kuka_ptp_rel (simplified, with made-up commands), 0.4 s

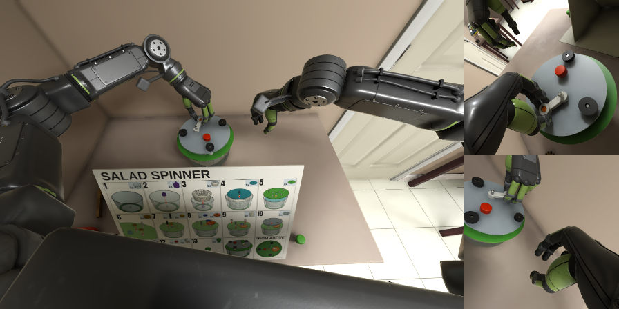R joints 92 35 -86 117 65 -69 52, 452 -25 195, 0 0 -100, 82 57 0, 27, tips 15 26 124, 24 68 125, 6 68 125, -10 41 66, -22 39 60. L joints 82 45 -81 79 118 -78 -71, 501 183 142, 1 0 -100, 19 98 0, 14, tips 15 -31 124, 24 -61 125, 6 -60 125, -10 -43 56, -22 -42 51. Torso joints 404. Base. Head 9 56. Camera 94 11 561, 55 8 -83, 15 -99 0

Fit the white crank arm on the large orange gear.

R: GRIP(27.1)
L: GRIP(21.8)
L: SET_thumb({thumb_x -1.1, thumb_y 15.4, thumb_z 2.4})
L: SET_index({index_x 1.5, index_y -10.5, index_z 2.0})
L: SET_middle({middle_x 0.1, middle_y -7.7, middle_z 1.2})
